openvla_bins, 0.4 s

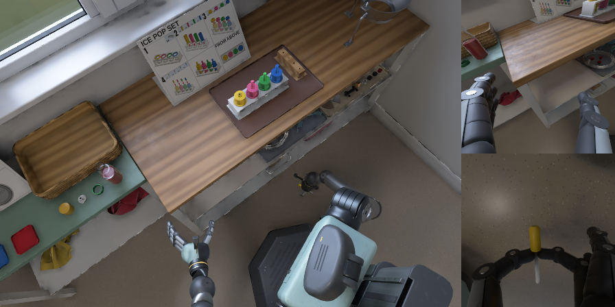R 449 210 1824, 4 32 95, 51 -82 26, 2, tips 0 -13 128, 23 82 143, 0 6 130, -23 82 143. L -140 259 1065, -24 -62 75, 96 -6 27, 126, tips 0 76 145, 23 -74 147, 0 -74 147, -23 -74 147. Base. Camera 1902, -6 -37 -93

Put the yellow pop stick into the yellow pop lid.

128 126 123 128 128 128 0 128 128 128 128 128 128 128 128 128 128 128 128 128 126 123 128 128 128 255 128 128 128 128 128 128 128 128 128 128 128 128 128 128 128
